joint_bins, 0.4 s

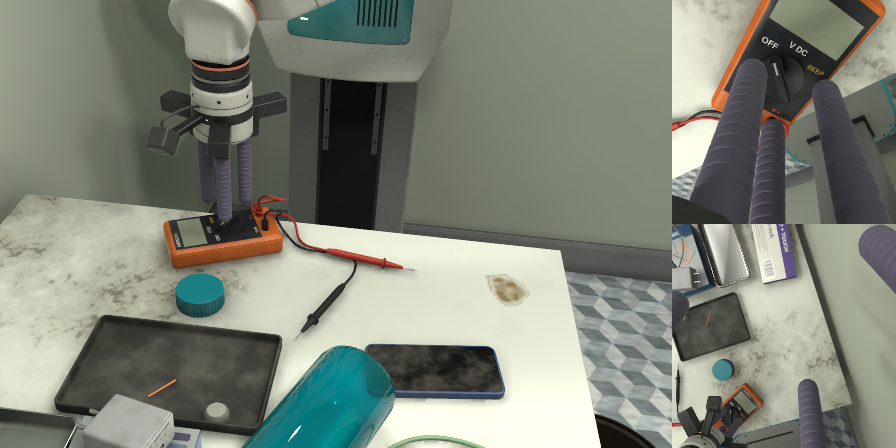R joints 170 -15 -25 94 45 -57 138, 664 -338 408, 58 -9 -81, 34 -87 35, 116. L joints 121 5 63 96 -37 -78 80, 505 -106 66, 0 0 -100, -34 -94 0, 36. Torso joints 567. Camera 1273 95 579, -82 -7 -57, -12 99 5

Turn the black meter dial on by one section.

128 128 128 128 128 128 128 255 123 126 125 129 120 134 130 56 128
